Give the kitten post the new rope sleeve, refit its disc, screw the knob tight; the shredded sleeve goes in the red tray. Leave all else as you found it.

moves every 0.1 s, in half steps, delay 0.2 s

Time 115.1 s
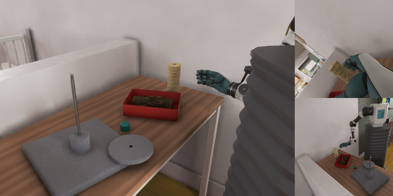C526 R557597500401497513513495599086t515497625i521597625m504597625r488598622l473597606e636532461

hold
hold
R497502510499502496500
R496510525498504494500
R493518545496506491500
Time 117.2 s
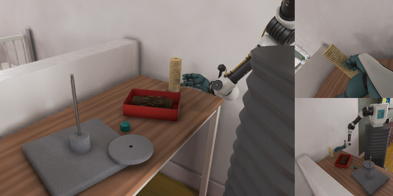C526 R544610523403513521521500598086t515497625i521597625m504597625r488598622l473597606e619537467

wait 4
R501496504500504500500
R504496512500510500500
R509496523500518500500
R512496531500524500500
R514496540500530500500
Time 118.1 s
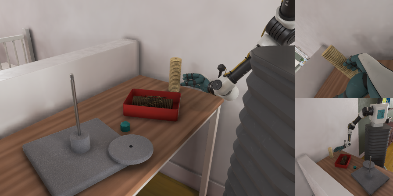C526 R544610524404513524524500597086t515497625i521597625m504597625r488598622l473597606e618537467

R513496545500532500500
R505496548500530500500
R491496546500524500500
R469496542500516500500
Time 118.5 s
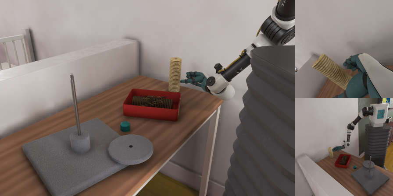C526 R547610533410513543543500590086t515497625i521597625m504597625r488598622l473597606e614538469

R452496537
R444496532
R444496532
R444496532
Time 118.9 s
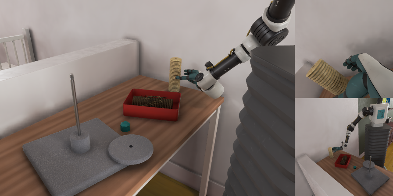C526 R543610543416512553554500584086t515497625i521597625m504597625r488598622l473597606e605540469

R447496528t500504500i500494500m500495500r500495500l500495502
R458496520
R470496514i500494500m500495500r500495500
R485496506t499503500i500497500m500496500r500496500
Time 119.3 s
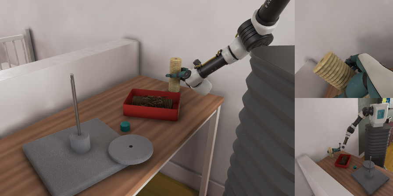C526 R531610550416512553553500585084t515497625i521596625m504596625r488597622l473595607e593544467

Rt499503500
Rt500503500
Rt500506500i500495500m500498500r500493500l499500500
Rt501521499i500486500m500494499
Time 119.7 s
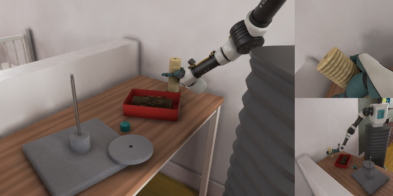C526 R527610552416513553554500584072t515503625i521590625m504590625r488590622l473590609e587545466

Rt500502500i500495500m500495500r500496500l500497500
Rt500502499i500495500m500495500r499495500l500497500
Ri500495500m500495501r499495500l500503499
Rt500498500i500495500m500495500
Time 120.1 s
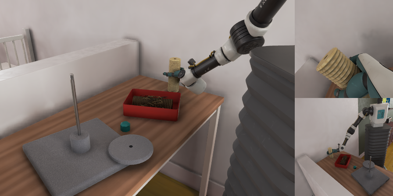C526 R527610552416513553554500584055t515513625i521581625m504585625r488584622l473586610e587545466

Ri500495500m500495500r500495500
Ri500495500m500495500r500495500l499503499
Ri500495500m500495500r500495500
Ri500495500m500495500r500495500
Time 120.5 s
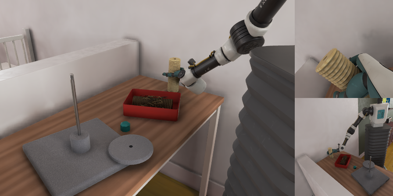C526 R527610552416513553554500584053t515509625i521575625m504579625r487578622l473589609e587545466

Ri500495500m500495500r500495500
Ri500495500m500495500r500495500
Ri500495500m500495500r500495500
Ri500495500m500495500r500495500
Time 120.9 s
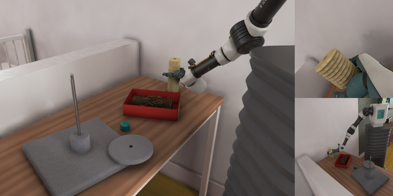C526 R527610552416513553554500584047t515509625i521569625m504572625r487572622l473588609e587545466

Ri500495500m500495500r500495500
Ri500495500m500495500r500495500
Ri500495500m500495500r500495500
Ri500501500m500495500r500495500
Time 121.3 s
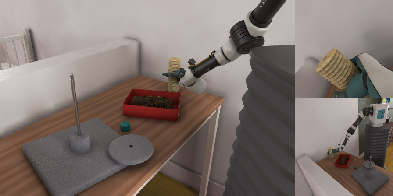C526 R527610552416513553554500584041t515509625i521563625m504566625r487566622l473588609e587545466

Rm500495500r500495500
Rm500495500r500495500
Rm500495500r500495500
Rm500495500r500494500
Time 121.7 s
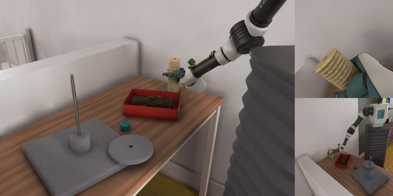C526 R527610552416513553554500584038t515508625i521563626m504560625r487560622l472588609e587545466

Rm500495500r500497500
Rm500495500r500500499
Rt500515499i500494499m500498499r500497499
Rt502534494i499485495m500495496r501496498l500501500
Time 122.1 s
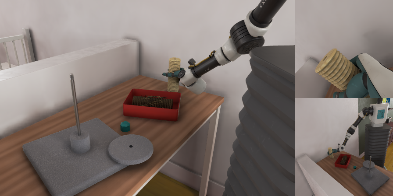C526 R527610552416513553554500584036t515508625i521563626m504554626r487556622l472589609e587545466

Rt504548485i499478490m500491494r501494498l500499500
Rt503543485i499478490r501492496
R500492497t503538487i499481492r501491496
R500482497t502534489i499484494m501494497l501498500
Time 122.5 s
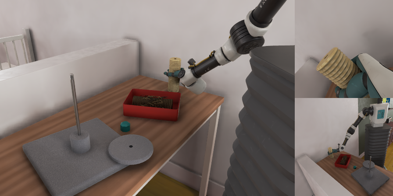C526 R527610552416512553554500584015t517522622i521556622m504549622r488555621l472588609e587545466

R500468497i501484494r501493497
R499448498501498502500t502535488m501496498r500496498
R497434495501496502500l500499500
R493426487502490499500
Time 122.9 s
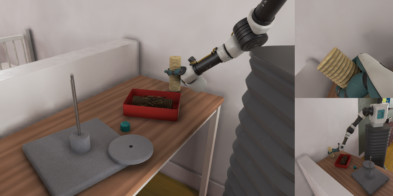C526 R527606552416512553554500584014t516523622i519556622m505547621r488552620l473586610e590543469

R489422478502482499500
R485420469500474500500
R482422464500468500500t505534488l500499500
R482430464500468500500
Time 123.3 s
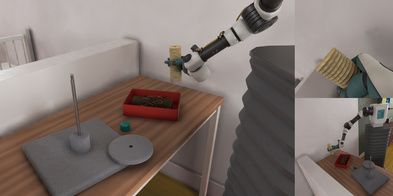C526 R526590548411512543544500590014t514523622i520556622m505547621r488553620l472585610e601524483

R484440467500472500500
R488456477501480502500
R491470484501488502500t505534489i499485494r501495498l500499500
R494482492500494500500
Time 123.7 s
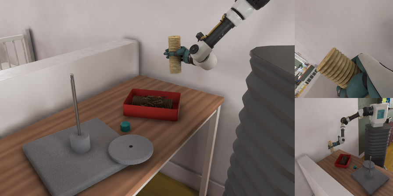C526 R523580542404513527527500596013t515524621i520556622m505547621r487553620l472584610e600509490

R497490495
hold
Ri502484495l500499500
hold
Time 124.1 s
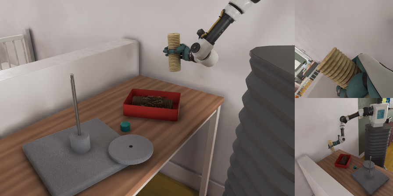C526 R522577540403512523523500597013t515524621i518556622m505547621r488552619l472583610e597503492

hold
R489492491500496500500
R474486481500490503500i497485494m500496497l500499500
R456480470498482504500
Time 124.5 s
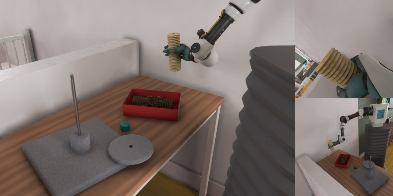C526 R522577540403512523523500597013t515524621i523556623m505547621r488552619l472582610e597504492

R442476460499478506500
R428470451497472507500
R419466442497466507500
R417462436497464507500
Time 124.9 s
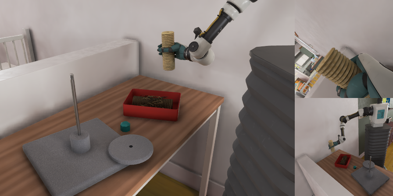C526 R512574533401509510510502599013t515524621i522556622m505546620r488552619l472581610e595503492

R418462431497462507500
R423460427499462506500
R427460422499462506500t505534489m500497499r501495498l501499500
R433460420500464503500
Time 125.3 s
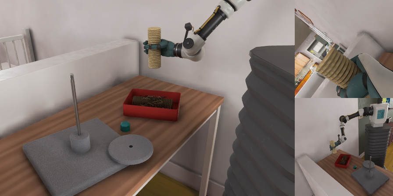C526 R495567519401503484484504599013t515524621i522556622m505546620r488552619l472581610e592502493

R438458417500464503500
R442456412498462501500
R446458408500462500500
R452458406500464500500
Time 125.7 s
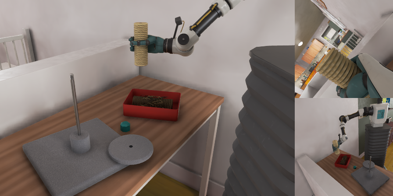C526 R480558499411500455455504589013t515524621i522556622m505547621r488552619l473580610e588500493

R458460404499464498500
R463460401499464496500
R468460397499464496500t506534489r500494497l500499500
R474460395498464494500
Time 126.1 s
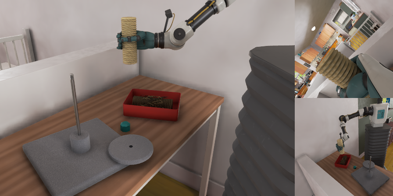C526 R472551481423500436436505577013t515524621i522556622m505547621r488552619l473580610e586500493

R481462395499464491500
R488462393499466491500
R495462393497468490500
R499460392499468488500
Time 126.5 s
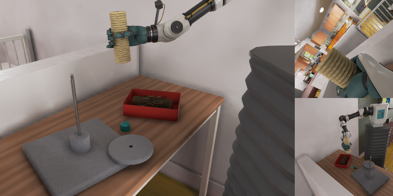C526 R468544459442502418419509558013t516523621i522556622m505547621r488551619l473580610e584500493

R501460396499472488500e503542488
R493464419501482494500e504552482
R485466442501490502500e492542481
R481466452501492504500e482532486
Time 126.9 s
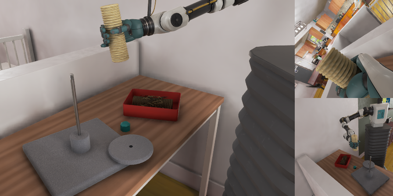C526 R468537438461505408410516540013t516523621i522556622m505546621r488551618l473580610e584507491

R474468460501494509500
R454478477504502512500
R435490492504512517500
R429496497504516517500
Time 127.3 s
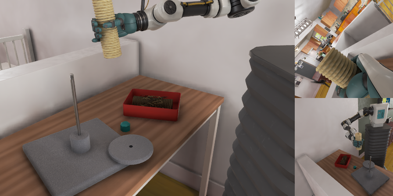C526 R463531430465504406407511535013t516523621i522556622m505546621r488551618l473579610e582517486

R430504491505514514500
R437508484505512511500
R456508483503510508500
R475502486
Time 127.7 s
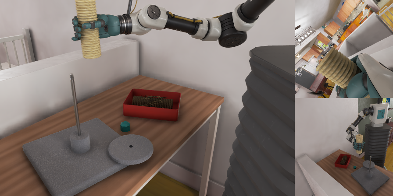C526 R448531429456502410410500544013t516523621i522556622m505546621r488551618l473579610e573540469

hold
hold
hold
hold
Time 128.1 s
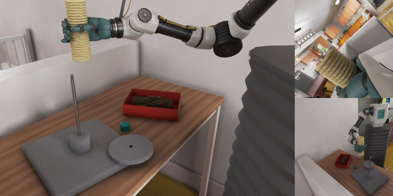C526 R443533427453502412412497547013t516523622i522556622m505546621r488551618l473579610e567546459

hold
R503496498
R506496498
hold
R503494498
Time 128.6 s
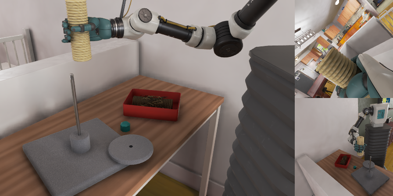C526 R443533428453502412412497547013t516523622i522556622m505546621r488551618l473579610e568546460

hold
hold
R501494484
R499492468500496500500
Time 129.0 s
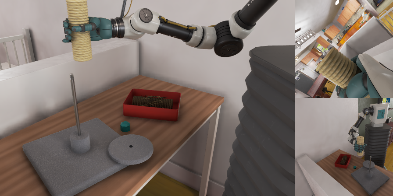C526 R443532428453502412412497547013t516523622i522556622m505546621r488551618l473579610e568546460

R496490446500492500500
R494490433500490500500
R494490423500488500500
R493490421500488500500
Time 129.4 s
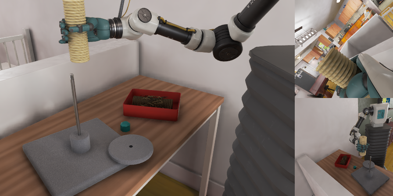C526 R443532420456501410410497544013t516523621i522556622m505546621r488551618l473579610e566548456

R495494435500490500500
R498500452500492500500
R500508473
R501514487500498500500
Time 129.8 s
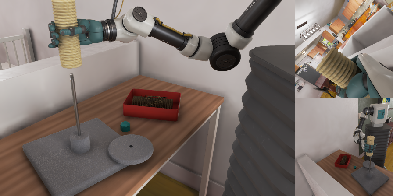C526 R441531405464500407407497536013t516523621i522556622m505546621r488551618l473579610e560553442

R504510495
R503500498
hold
hold
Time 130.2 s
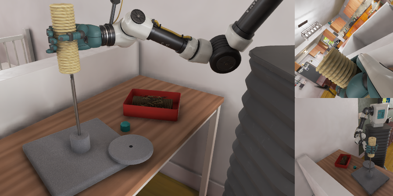C526 R441534404465500406406497535013t516523622i522556622m505546621r488551618l473579610e560554441

R503498498
R503502498499500498500
R503504498
R503506498
R503506498m500496498l500499500
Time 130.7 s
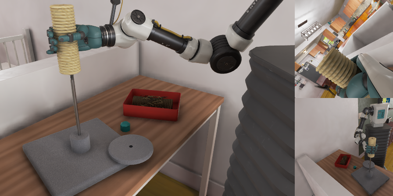C526 R441534403465500406406498535013t516523621i522556622m505546621r488551618l473579610e560554441

R503506498
R502504499
R502504499
R503504498
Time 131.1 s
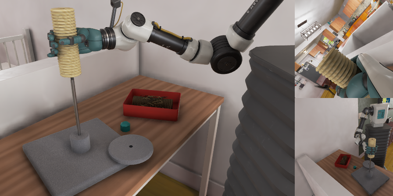C526 R441536403465500406406498535013t516523622i522556622m505546621r488551618l473579610e561554440

R503504498
hold
hold
hold
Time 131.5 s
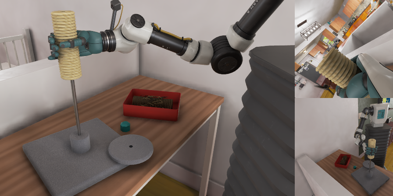C526 R441538404465500406406498535013t516523622i522556622m505546621r488551618l473579610e561554440

R503508498
R503522498
R502534499
R502540499
R502556499
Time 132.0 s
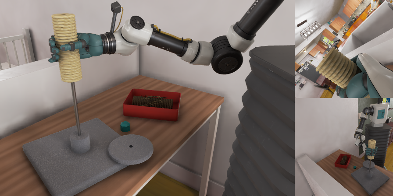C526 R441540403465499406406498535013t517523622i522556622m505546621r488551618l473579610e562554440

R500548497
R502552499
R503552498t503534489l500499500
R503554498
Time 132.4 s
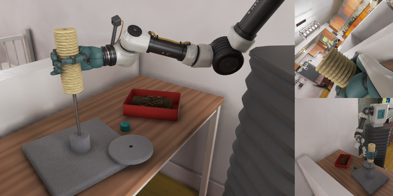C526 R441550404465500406406498535013t517523622i522556622m505546621r488551618l473579610e562555440

R503556498
R502556499
R502556499
R503556498
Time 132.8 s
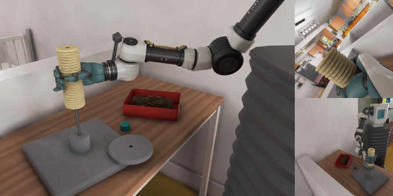C526 R441564403465499406407498535013t517523622i522556622m505546621r488551618l472578610e561554439

R503556498
R502554499
R503552498
R503542498
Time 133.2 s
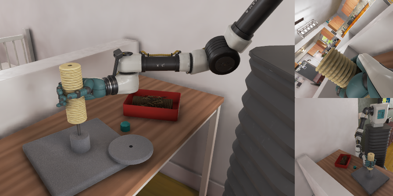C526 R441577404465499406407498535013t517523622i522556622m505546621r488551618l472578610e557553437

R503532498
R500526497502498499500
R502520499t502526493i498488496m500497498r501496499l500499500
R503510498t500509498i499496499m500499499r500499500
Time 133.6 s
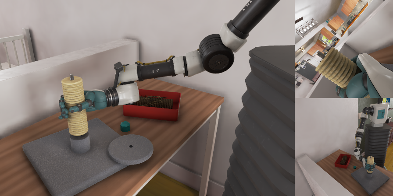C526 R441586404465499407407498535013t517523622i522556622m505546621r488551618l472578610e551551435

Rt500499500i500501500m500501500r500501500l500501500
R503500498t500498500i501503500m500504501r500503500l500504500
Rt500497500i501505500m500506501r500505500l500506500
Rt499485501i501521502m501526503r499529502l500513499
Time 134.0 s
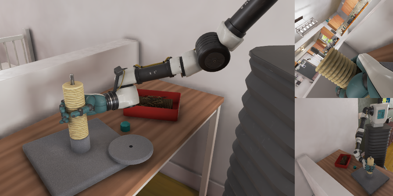C526 R441588404465500406406498535016t516521622i522557622m506546620r488552619l472577610e550550435

Rt499473502i500537502m500539504r499536503l500520494
Ri498533501r500529502l501514495
Rt499491501i498516500m498522501r501517500l500509496
Rt499504500i498502500m498510500r501508500l500504498
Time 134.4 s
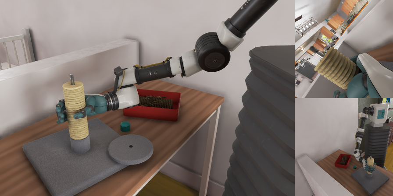C526 R441588404465500406406499535054t516506624i524578625m506571624r487576622l472593608e550550435

Rl499501500
Rr500502500l500496502
Rm500501500
hold
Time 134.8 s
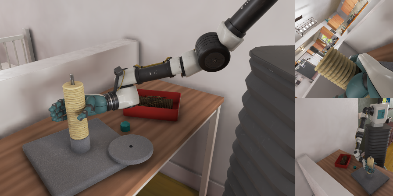C526 R441588403465500406406499535080t515499624i521594625m504593625r488594622l472600605e550550435

hold
R507496513
R514496530
R522496551
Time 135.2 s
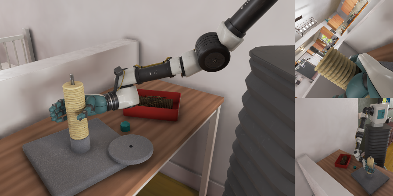C526 R441588403465500406406499535079t515500624i521594625m504593625r488594622l472596607e550550435

R529496568t500507500i500492500m500494500r500495500l500495502
R536496578499500498500t500513500i500486500m500488500r500489500l500489502
R540500580499500491500t500513500i500487500m500488500r500489500l500489502
R542504566496498481500t500512500i500487500m500488500r500489500l500487500
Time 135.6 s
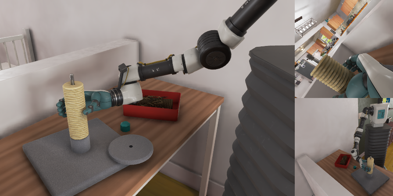C526 R446589416465500406406499535072t515503624i521590625m504590625r488592622l472593608e554549444

R543510550493496470500t500511500i500488500m500488500r500488500l500488500
R543512536492496464500t500510500i500490500m500488500r500488500l500489500
R543512529492498461500t500508500i500496500m500495500r500495500l500494500
R544512523491502460500t500502500i500498500m500497500r500495500l500497500
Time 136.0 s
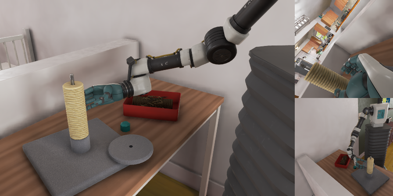C526 R453590428467502406406512533044t515517624i521575625m504576625r488579622l472578609e561549451

R542512517492504461500t500502500
R541514512494504460500t501505499i500496499m500497499
R541514510494504460500t500502500i500499500m500499500
R543514509494506460500t501507499i500497500m500498500
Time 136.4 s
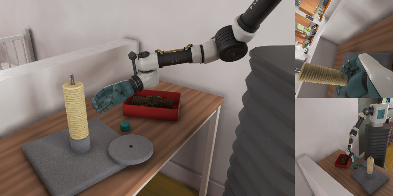C526 R462594433467506406414539532032t515523624i521569625m504570625r488570622l472572609e572549457

R542516507494508460500t500498501i500501501m500501501
R542516504495512462500
R541514502495514462500m500501500
R543516501495514462500i500501500
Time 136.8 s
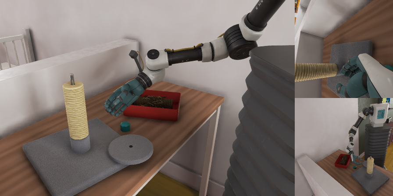C526 R471598435466511407430563533024t516528624i521567625m504568625r488569622l472571609e581548461

R543518499496514464500
R543520499496516464500
R542520497498516462500
R541522495498518462500
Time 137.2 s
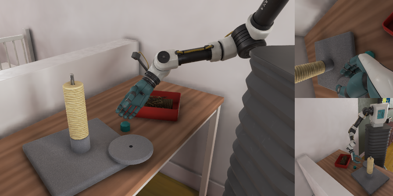C526 R481603436460520410456582537029t515525625i521569625m504569625r488569622l472571609e590547463

R540526494497518465500
R541530492497520465500
R539530492498520467500
R539532489498522467500
